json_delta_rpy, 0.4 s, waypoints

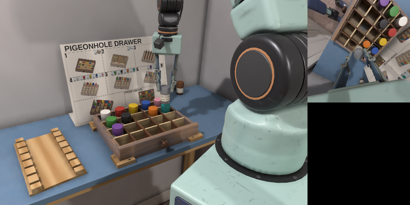R 440 -269 162, 0 0 -100, 83 55 0, 34. Camera -44 377 489, 57 -69 -44, -76 -65 2

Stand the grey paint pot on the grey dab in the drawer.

{"arm": {"position": {"x": -1.1, "y": 92.6, "z": -12.5}, "rotation": {"roll": 0.4, "pitch": 0.3, "yaw": 0.0}, "grip": 0.01}}
